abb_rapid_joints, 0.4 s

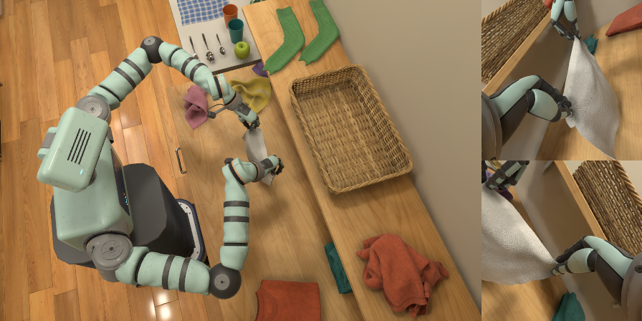R joints 85 50 -61 105 74 -89 80, 582 -83 1066, 24 -7 -97, 92 32 20, 0, tips 11 31 106, 18 42 106, 1 42 106. L joints 81 61 -63 103 91 -58 38, 561 104 1039, 11 -11 -99, -73 66 -16, 0, tips 12 -27 105, 18 -40 105, 4 -40 106. Torso joints 248. Base. Camera 399 -444 2130, 8 37 -93, 96 -28 -4
T_ROB_R: MoveAbsJ [85.2,50.4,-61.3,105.1,73.7,-88.8,80.2], vmax, fine, tool0;
T_ROB_R: g_MoveTo 0.0;
T_ROB_R: Set_thumb [11.0,31.2,106.2];
T_ROB_R: Set_index [18.1,42.5,105.6];
T_ROB_R: Set_middle [1.2,42.1,105.8];
T_ROB_L: MoveAbsJ [80.8,61.3,-62.7,103.2,91.2,-58.1,37.7], vmax, fine, tool0;
T_ROB_L: g_MoveTo 0.3;
T_ROB_L: Set_thumb [12.2,-27.0,105.2];
T_ROB_L: Set_index [18.0,-40.2,104.9];
T_ROB_L: Set_middle [4.1,-39.5,105.7];
Set_torso [248.3];
Set_base [0.0,0.0,0.0];

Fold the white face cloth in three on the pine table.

T_ROB_R: MoveAbsJ [88.7,49.6,-63.1,103.6,77.9,-97.4,88.5], vmax, fine, tool0;
T_ROB_R: Set_thumb [16.0,65.2,92.5];
T_ROB_R: Set_index [15.4,23.2,96.7];
T_ROB_R: Set_middle [4.7,31.8,100.0];
T_ROB_L: MoveAbsJ [83.0,58.2,-63.4,99.4,88.3,-59.7,42.7], vmax, fine, tool0;
T_ROB_L: g_MoveTo 0.0;
T_ROB_L: Set_thumb [15.2,-55.2,92.6];
T_ROB_L: Set_index [15.2,-22.7,95.7];
T_ROB_L: Set_middle [4.2,-30.1,100.0];
Set_base [0.0,-0.1,0.0];
